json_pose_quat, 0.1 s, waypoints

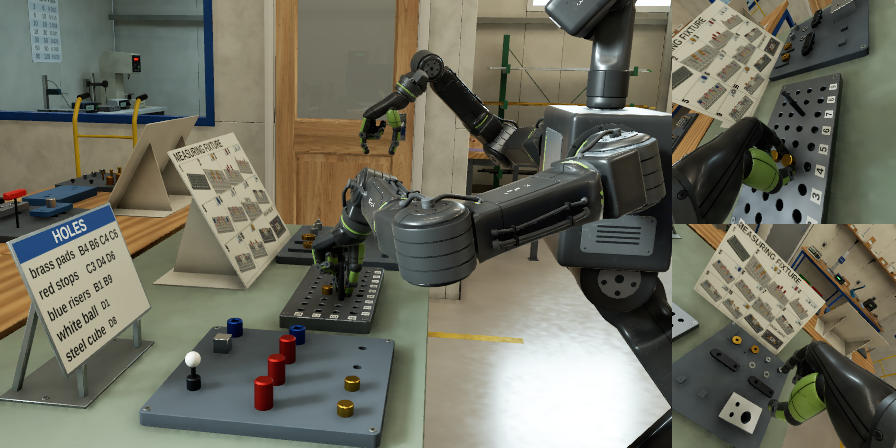R 432 -405 222, 0 0 -100, 100 9 0, 28, tips 15 17 124, 15 76 125, 6 44 75, -10 40 66, -21 39 60. L 450 36 19, 0 0 -100, -67 74 0, 6, tips 15 -33 124, 16 -62 125, 7 -45 63, -10 -43 56, -22 -42 51. Base. Camera 296 1172 399, 14 -96 -22, -99 -15 2
{"right": {"position": [0.432, -0.405, 0.222], "rotation": [0.000, 0.675, 0.738, 0.003], "gripper": 0.028, "thumb": [0.015, 0.017, 0.124], "index": [0.015, 0.076, 0.125], "middle": [0.006, 0.044, 0.075], "ring": [-0.010, 0.040, 0.066], "little": [-0.021, 0.039, 0.060]}, "left": {"position": [0.450, 0.036, 0.019], "rotation": [0.000, -0.359, 0.933, -0.002], "gripper": 0.006, "thumb": [0.015, -0.033, 0.124], "index": [0.016, -0.062, 0.125], "middle": [0.007, -0.045, 0.063], "ring": [-0.010, -0.043, 0.056], "little": [-0.022, -0.042, 0.051]}, "base": [0.000, 0.000, 0.000]}

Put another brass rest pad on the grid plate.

{"right": {"position": [0.432, -0.404, 0.222], "gripper": 0.029, "thumb": [0.015, 0.017, 0.125], "ring": [-0.010, 0.040, 0.065]}, "left": {"position": [0.450, 0.037, 0.022], "rotation": [-0.001, -0.363, 0.932, 0.002], "gripper": 0.011, "thumb": [0.015, -0.028, 0.124], "index": [0.015, -0.067, 0.125], "little": [-0.021, -0.041, 0.052]}}
